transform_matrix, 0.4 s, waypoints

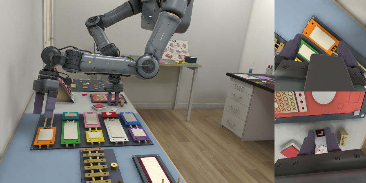R 242 18 834, 0 0 -100, -99 -12 0, 29. L 567 390 927, 13 30 -95, 45 -87 -21, 94. Base. Camera 475 1273 1276, -27 -92 -27, -96 25 10
right matrix: 0.118 -0.993 0.004 0.242 -0.993 -0.118 0.000 0.018 0.000 -0.004 -1.000 0.834; gripper: 0.029
left matrix: 0.885 0.446 0.132 0.567 0.394 -0.870 0.296 0.390 0.247 -0.210 -0.946 0.927; gripper: 0.094
base: 0.000 0.000 0.000

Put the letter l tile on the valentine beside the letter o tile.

right matrix: 0.117 -0.993 0.004 0.242 -0.993 -0.117 0.001 0.018 -0.001 -0.004 -1.000 0.833; gripper: 0.015
left matrix: 0.885 0.446 0.132 0.566 0.394 -0.870 0.296 0.390 0.247 -0.210 -0.946 0.927
